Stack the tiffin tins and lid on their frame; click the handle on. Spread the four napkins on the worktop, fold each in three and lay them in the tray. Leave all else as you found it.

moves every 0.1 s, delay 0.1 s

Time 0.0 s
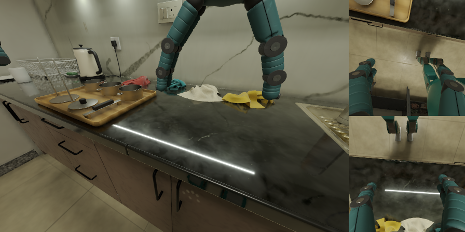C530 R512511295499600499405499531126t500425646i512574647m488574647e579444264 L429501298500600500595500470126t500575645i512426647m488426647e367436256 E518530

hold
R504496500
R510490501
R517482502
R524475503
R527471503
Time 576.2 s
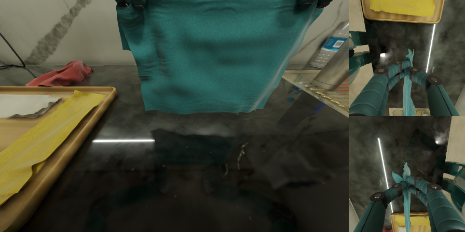C542 R540496296500600500501500400000t500493646i512506648m488510648e607447266 L485497297500600500499500600000t500502644i512501645m488495648e413432274 E500542

hold
R500501500500500501500
R500501501 L500501501
hold
R500500501
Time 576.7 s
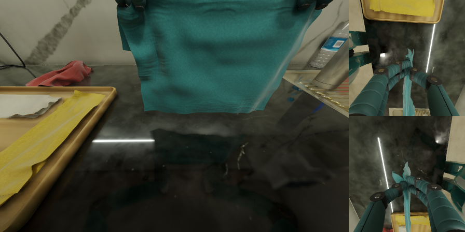C542 R540497296499600500501500400000t500493646i512506648m488510648e607447266 L485498297500600500500500600000t500502644i512501645m488495648e414432274 E500542

hold
hold
hold
hold
hold
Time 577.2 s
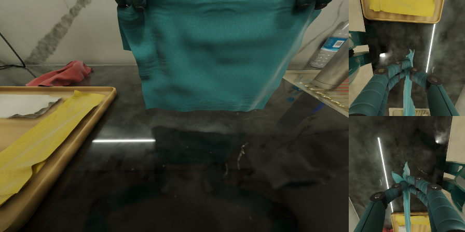C542 R540497296499600500501500400000t500493646i512506648m488510648e607447266 L485498297500600500500500600000t500502644i512501645m488495648e414433274 E500542

hold
hold
hold
hold
hold
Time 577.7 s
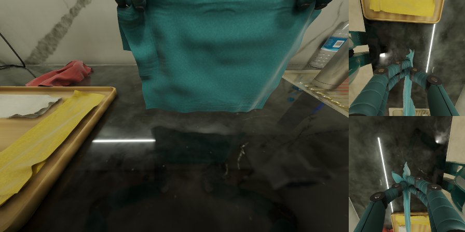C542 R540497296499600500501500400000t500493646i512506648m488510648e607447266 L485498297500600500500500600000t500502644i512501645m488495648e414433274 E500542

hold
B499501499
B496506495
B492512490
B488518484
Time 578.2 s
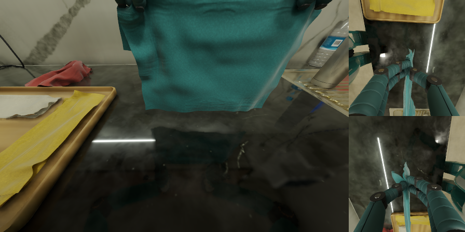C542 R539497296499600500500500400000t500493646i512506648m488510648e607447265 L484498297500600500500500600000t500502644i512501645m488495648e413432274 E500542

B484524480
R499500499 B481529476
B479532473
B478534471
B477535471
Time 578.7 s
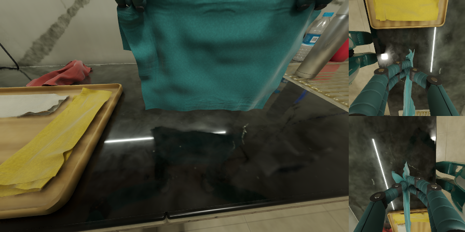C542 R540496298499600500498500400000t500493646i512506648m488510648e608446269 L485497300500600500502500600000t500502644i512501645m488495648e414432279 E500542

Ri500481490 B477534471
B478533472
B480531474
B483527477
B486522481
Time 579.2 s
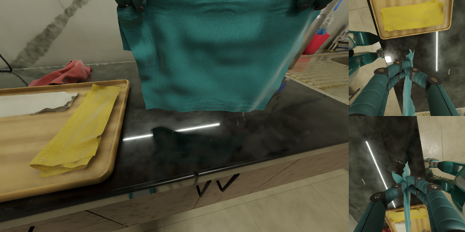C542 R541500298499600500500500400000t500493646i512506648m488509648e609451267 L486501299500600500500500600000t500502644i512501644m488495648e415436277 E500542

B489516486
B493510491
B497504496
hold
hold
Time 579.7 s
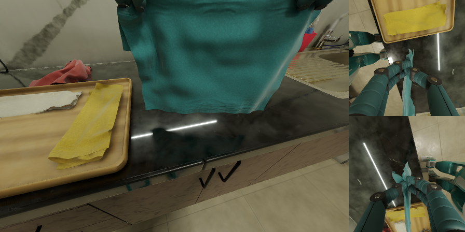C542 R545498303500600500501500400000t500493646i512506648m488509648e613449272 L489499303500600500499500600000t500502644i512501644m488495648e419434280 E500542

hold
hold
hold
hold
hold
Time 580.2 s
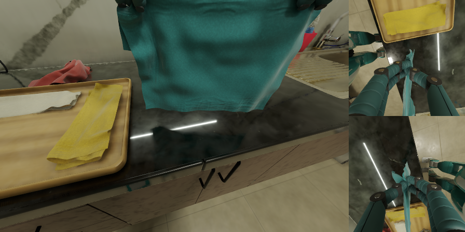C542 R545498303499600500501500400000t500493646i512506648m488509648e612449272 L489499303500600500499500600000t500502644i512501644m488495648e418434280 E500542

hold
hold
hold
hold
hold
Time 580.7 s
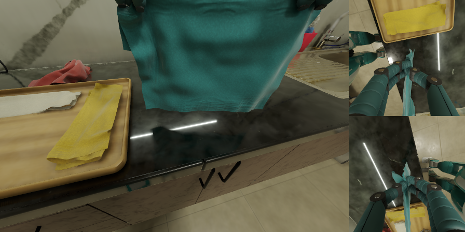C542 R545499303499600500501500400000t500493646i512506648m488509648e612449272 L489499303500600500499500600000t500502644i512501644m488495648e418434280 E500542

hold
hold
hold
hold
R495497500501501500500 L496497502501501500500
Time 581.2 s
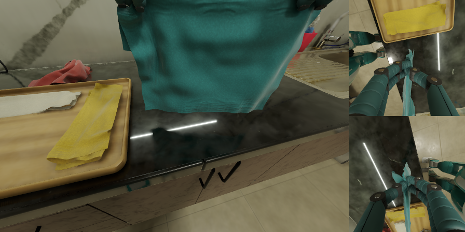C542 R545499303499600500501500400000t500493646i512506648m488509648e612449272 L489499303500600500499500600000t500502644i512501644m488495648e418434280 E500542

R488495500501503500500 L491495505501503500500
R481495501500505500500 L485495509500505500500
R476498502500507500500 L480498513500506500500
R470498504500509500500 L476499517500507500500
R465497504500510500500 L472498519500508500500
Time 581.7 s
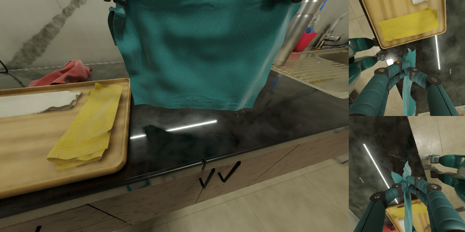C542 R535497303500600501492501400000t500493646i512506648m488509648e606448276 L482498308500600501507499600000t500502644i512501644m488495648e414435278 E500542

R463497503500510500500 L471497520500509500500
R463497503501510500500e467493513 L470497520500509500500
R465498502501510500500e468493511 L471497520501509501500
R466498500500511501500e469495510 L472497519501509501500
R468499497500512501500 L474499517500510500500
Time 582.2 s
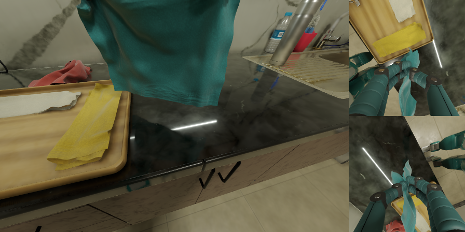C542 R515495305500600501473501404000t500493646i512506648m488509648e589445284 L466496319500600501524499597000t500502644i512501644m488495648e405438275 E500542

R470499494500512501500 L477498516500511500500
R472499491500512500500 L481498513501511500500
R473500489500512500500 L484500510501512501500
R473500488500513501500 L486500509500513501500
R474500488500513501500 L486500510500512500500
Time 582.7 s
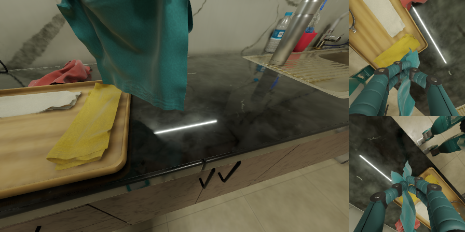C542 R499495300500600501451501413000t500493646i512506648m488509648e574443288 L454496326500600501545499589000t500502644i512501644m488495648e401440273 E500542

R473500488501513500500e476493500 L486500510500512500500
R472501488500513500500e474493499 L486500509500513500500
R472501488500512501500e474495498 L486500507501513500500
R471500488500512501500 L487500506501512500500
R470500487500513501500 L488500504500512501500
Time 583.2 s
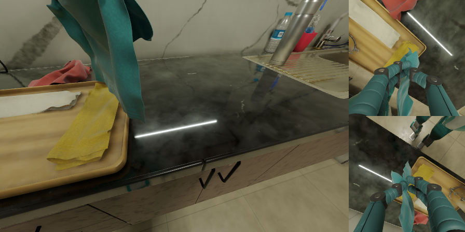C542 R485495294500600501433500426000t500493646i512506648m488509648e560441288 L447496330500600501563499578000t500502644i512501644m488495648e399442272 E500542

R470502487500513500500 L488502503500512501500
R471501487500513500500 L489501503500512500500
R470501487500513501500 L489500503500513500500
R469501488500512501500 L488501502500513500500
R468502488500511500500e468496489 L487502501500512500500
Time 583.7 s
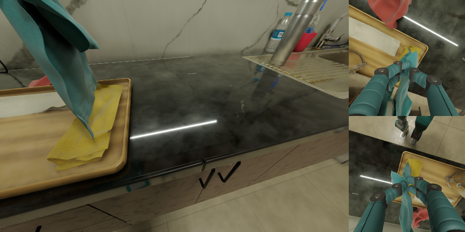C542 R469496287500600501416500445000t500493646i512506648m488509648e543440285 L440496332500600501580500561000t500502644i512501644m488495648e397443271 E500542

R466503488501510500500 L485502499500512500500
R465503488501510501500 L482502498500513500500
R466503488500510501500 L480503496501513500500
R467502489500509501500 L479503495501512500500
R470502490500508501500 L480503495500510501500e490498490
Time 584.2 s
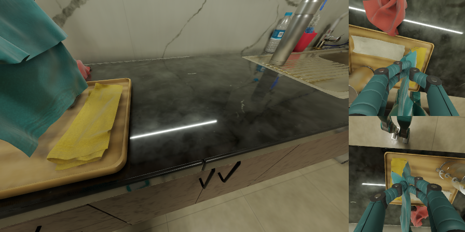C542 R448497280500600501406500465000t500493646i512506648m488509647e525440278 L430498331500600501593499538000t500502644i512501644m488495648e392445267 E500542

R475502492500507500500 L484503496500508501500
R482501494500505500500 L489502497500507500500
R488501496500504501500 L492501498500505500500
R493501498 L496500499
hold
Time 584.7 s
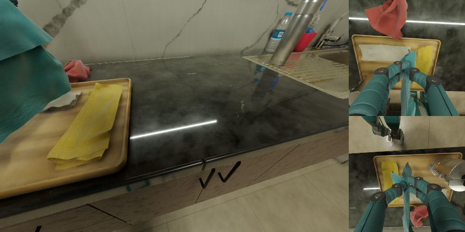C542 R438498276500600500403500475000t500493646i512506648m488509647e512442270 L423499329500600501597500525000t500502644i512501644m488495648e387445263 E500542

hold
hold
hold
hold
R500499500 L500501500
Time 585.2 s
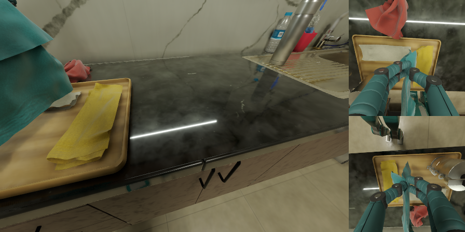C542 R437498276499600501403499475000t500493646i512506648m488509647e512442270 L423499329500600501597500525000t500502644i512501644m488495648e387445263 E500542

hold
R500499500
hold
hold
hold
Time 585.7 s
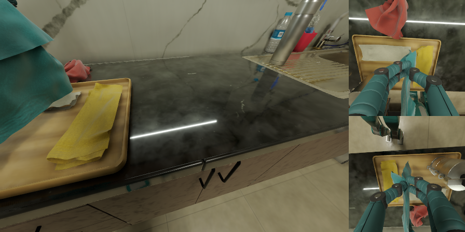C542 R437498276499600500403499475000t500493646i512506648m488509647e512442270 L423499329500600501597500525000t500502644i512501644m488495648e387445263 E500542

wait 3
R500503500500500499500 L500503501
R500506500 L500506501499501500500
R502510500 L501509501
R504512501 L504512501
R507513502e507502506 L508513502
R510513502 L511513503
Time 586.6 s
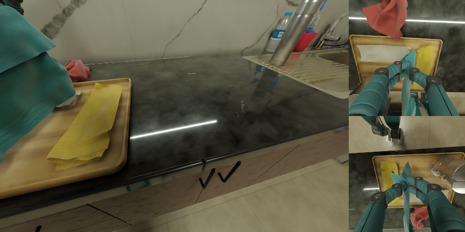C542 R438502276500600501403500475000t500493646i512506648m488509647e512444271 L423503330500600500597500525000t500502644i512501644m488495648e387446264 E500542

R514513503 L514513503499500499500
R516513504 L515513504
R516512505 L516512504500500500500
R515512504 L515512504
R514513503 L515513503
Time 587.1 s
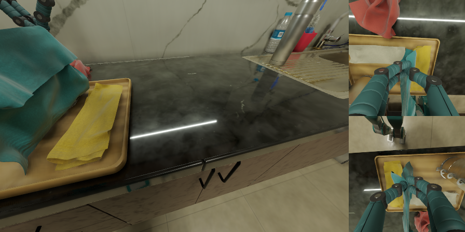C542 R445509278500600501403500475000t500493646i512506648m488509647e520446277 L431510331500600499597500524000t500502644i512501644m488495648e391449268 E500542

R514513504 L514513503
R515514504 L514514504
R514514504 L514514504
R514514504e512503507 L514514503
R514514503e512502506 L514514503
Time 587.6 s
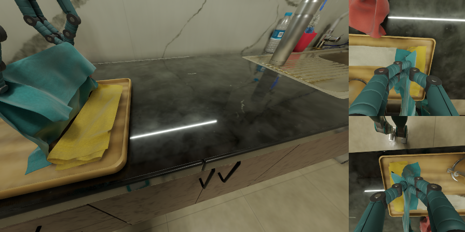C542 R453517280500600500403500475000t500493646i512506648m488509647e527449282 L439518333500600499597500524000t500502644i512501644m488495648e395453273 E500542

R514514503 L514514503
R514513504 L514513504
R513512504 L512512503
R510510502 L510510502
R507507501 L507507502
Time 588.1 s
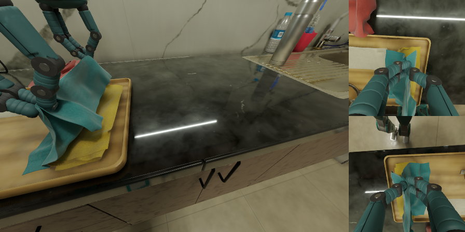C542 R461524282500600500403500475000t500493646i512506648m488509647e534451285 L446525335500600499597500524000t500502644i512501644m488495648e400457277 E500542

R505505501 L505504501
L503502501
hold
R500500500
hold
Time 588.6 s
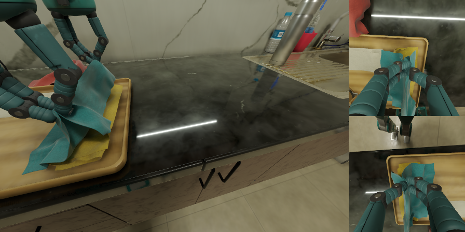C542 R463526283500600500403500475000t500493646i512506648m488509647e536452286 L449527336500600500597500524000t500502644i512501644m488495648e402458278 E500542

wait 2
L500500499
R500500499
hold
R500500500
hold
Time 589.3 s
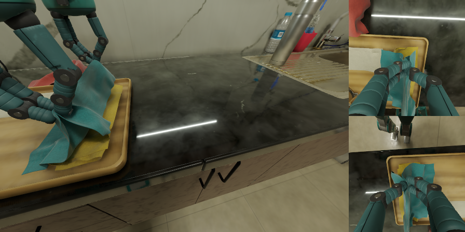C542 R463526282500600500403500475000t500493646i512506648m488509647e536452286 L449527336500600500597500524000t500502644i512501644m488495648e402458278 E500542

hold
hold
hold
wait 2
R502500500 L502500500
R504501501 L504501501
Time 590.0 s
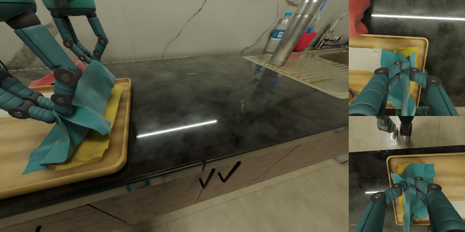C542 R463526282500600500403500475000t500493646i512506648m488509647e536452286 L449527336500600500597500524000t500502644i512501644m488495648e402458278 E500542

R507501502 L507501502
R509501503 L508501503
R509502502 L509501504
R508502502499500500500 L509502503
R507501502 L507501502
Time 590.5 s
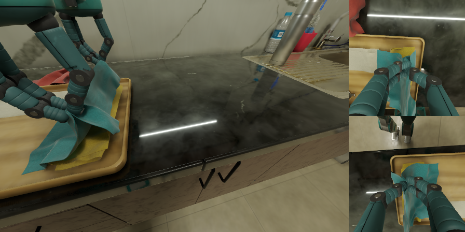C542 R467527283500600500403500475000t500493646i512506648m488509647e540452287 L452528337500600500597500524000t500502644i512501644m488495648e405459280 E500542

R505501501 L505501502
R503500500
R501500500
hold
hold
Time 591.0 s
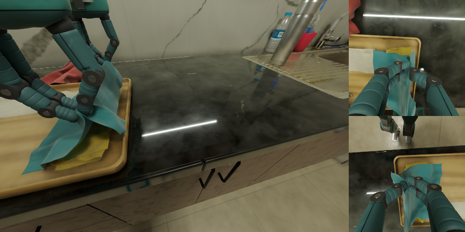C542 R469527284500600500403500475000t500493646i512506648m488509647e542453288 L455528338500600500597500524000t500502644i512501644m488495648e407459281 E500542

hold
L500500500500499500500
hold
hold
hold
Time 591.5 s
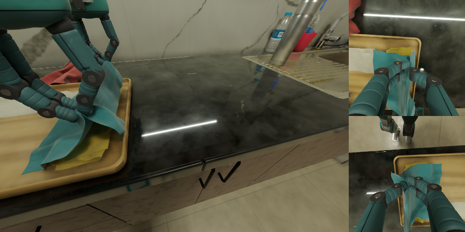C542 R469527284500600500403500475000t500493646i512506648m488509647e542453288 L455529338500600500597500525000t500502644i512501644m488495648e407459281 E500542

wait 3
R498500500 L498500500
R495501499 L495500499
R492501498 L492500498
R489501497 L490501497
R487502497501500500500 L487502497501500499500
R485503496 L485503496
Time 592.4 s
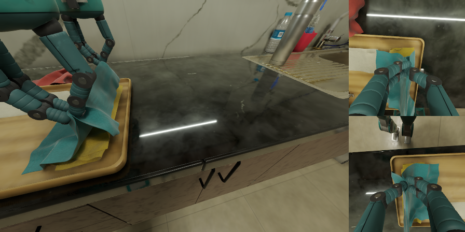C542 R466528283500600500403500475000t500493646i512506648m488509647e539454287 L452529337500600500597500525000t500502644i512501644m488495648e404459280 E500542

R484505496501500499500e481501494 L484505496500500499500
R485507496500500498500e480502493 L485507496500500498500e488499492
R486508497500500498500 L486508497501500498500
R486508497501500498500 L487508497501500498500
R487510496 L487510496500500498500
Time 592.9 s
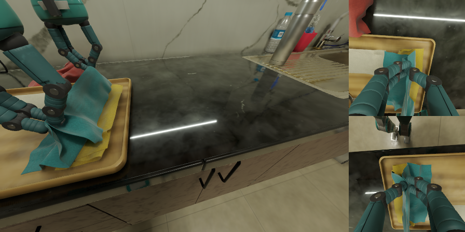C542 R458531281503600500403503475000t500493646i512506648m488509647e529455284 L443531335503600501597497525000t500502644i512501644m488495648e397459275 E500542

R487510496501500499500 L487510497500500498500
R487511497501500498500 L487511497
R488511497 L488512497501500499500
R489512497500500499500 L489512498501500498500
R489512497500500499500 L489512498
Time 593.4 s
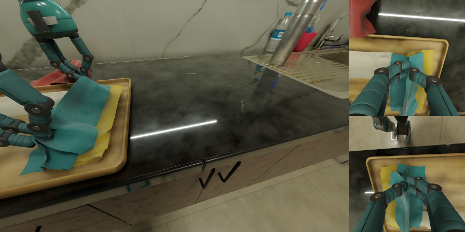C542 R451537279506600502403506475000t500493646i512506648m488509647e520460279 L436538333506600502597494525000t500502644i512501644m488495648e392462271 E500542

R490513498501500499500 L490513498500500499500
R491513498501500499500 L491513497500500499500
R492512498 L492512498
R494510498500500499500 L493509499501500499500
R495507498 L495507499
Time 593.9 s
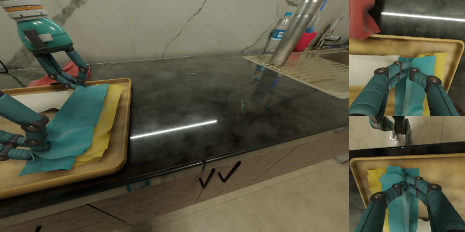C542 R446543278508600502403508475000t500493646i512506648m488509647e513465274 L431544332508600502596492525000t500502644i512501644m488495648e389465269 E500542

R496504499 L497505499500500500500
R498502500 L498502499
hold
hold
hold
R499500499t500520489i500484492m500484492 L499500500t500486491i500508495m500517491
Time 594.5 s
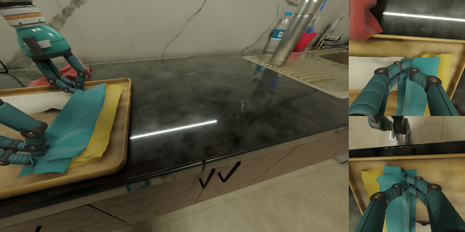C542 R444546278509600502404509475000t500493646i512506648m488509647e511467273 L429547331509600503596491525000t500502644i512501644m488495648e388466268 E500542

R497501499t500507495i500496496m500495496 L497501500t500499497i500497499m500504495
R496500498t500492499i500509499m500507499 L496501500t500514501i500484502m500490498
R495500498500500501500t500486499i500514499m500511499 L495500500500500501500t500519502i500480502m500485499
R494500498t500484500i500515500m500513500 L494500499499500501500t500521503i500482503m500484500
R495500498499500502500t500491501i500509501m500508501 L494500499499500501500t500511501m500490500
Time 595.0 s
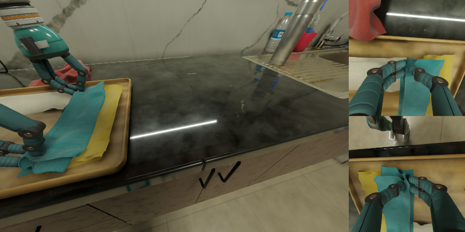C542 R442546277508600502403508475014t500484645i512515646m488515646e510468272 L427547331508600502596492525012t500515645i512486646m488486646e387466267 E500542

R495499499i500503500m500503500 L495500499500500501500t500503500m500496500
R495499500500500501500 L496499499500500502500
R496499499500500501500t500501500 L496499499
R497500499 L497499499m500501500
R498500499500500501500
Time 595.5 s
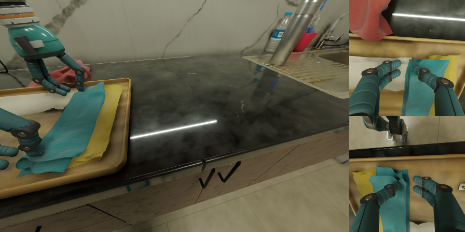C542 R439545276506600501403506475025t500478646i512520646m488520646e508468271 L425547330506600502597494525025t500522645i512480646m488479646e387465267 E500542

L500500500
hold
hold
R500495500499500501500e503493503 L500495500499501502500
R501489500499500503500e506489506 L500489500499501504500
R502483501 L502483500499500504500
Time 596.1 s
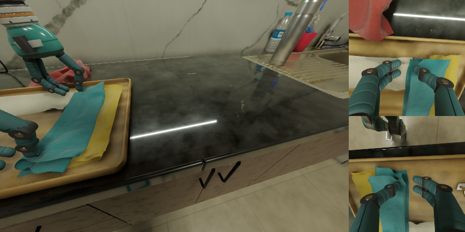C542 R439545276504600501403504475024t500479646i512520646m488520646e509467271 L424546330505600501597495525024t500521645i512480646m488480646e387465267 E500542

R503478501500500502500 L503479501499500503500
R504478501499500502500 L504479500
R504478502 L504478501500500501500
R503482501 L503481501
R502487500 L502487500
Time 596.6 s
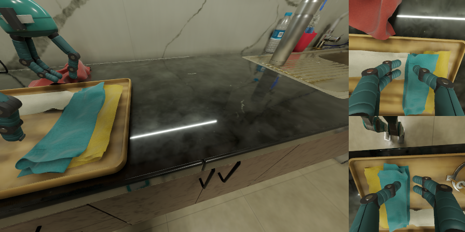C542 R440534277500600500403500475024t500479646i512520646m488520646e514460275 L426535331500600500597500524024t500521645i512480646m488480646e388460268 E500542

R501494500 L501493500
hold
R500500500
hold
R501499500
R504497503500498500500 L500497501500499500500
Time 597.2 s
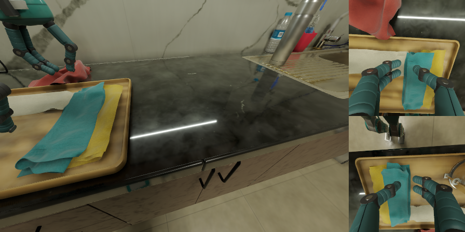C542 R441530277500600500403500475024t500479646i512520646m488520646e514459275 L427531331500600500597500525024t500521645i512480646m488480646e388458268 E500542

R509494506500495500500 L500494501500497500500
R515490509500492500500 L500490502500495500500
R520486511500490500500 L499487503499493500500
R525482514499488500500e526486514 L499482504500491500500
R529479516499486500500 L500480504500491500500
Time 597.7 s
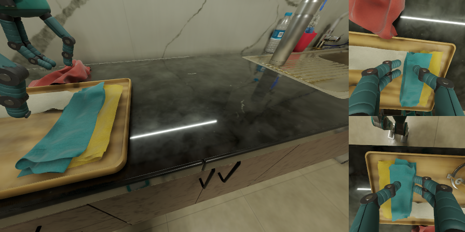C542 R447526280500600500406500465024t500479646i512520646m488520646e521456279 L426527331500600499595500532024t500521645i512480646m488480646e389457268 E500542

R531479517500485500500 L499480503500490500500
R532481517500484500500 L499481504500489500500
R533486516500484499500 L499485504500489500500
R534490515500485499500 L499488503500490500500
R534492514500485500500 L499490503500490500500e503492501
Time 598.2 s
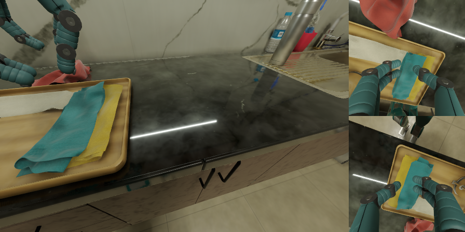C542 R464515290500600500421500439024t500479646i512520646m488520646e539449287 L426516334500600500587500550024t500521645i512480646m488480646e390453268 E500542

R535493513499485500500 L499493503500490500500
R536494513499484499500e533496503 L499494503500490500500
R535494514500484499500e533495501 L499495502499489500500
R535493514500485500500 L498494503500489500500
R535494513500485500500 L498495503500490500500
